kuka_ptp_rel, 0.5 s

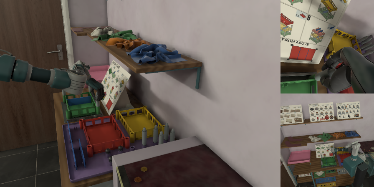R joints 67 18 -82 81 35 -101 110, 609 -47 123, -1 2 -100, 63 -78 -2, 13, tips 15 30 124, 23 57 125, 4 59 125, -13 52 121, -28 55 109. Torso joints 745. Base. Camera -66 -1144 679, 64 67 -38, 73 -69 1

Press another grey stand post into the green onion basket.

PTP_REL {A1 0.13, A2 -0.05, A3 0.34, A4 0.00, A5 0.04, A6 -0.29, A7 -0.29}
GRIP(0.6)
SET_ring({ring_x 0.0, ring_y -0.9, ring_z 0.0})
SET_little({little_x 0.0, little_y -1.0, little_z 0.0})
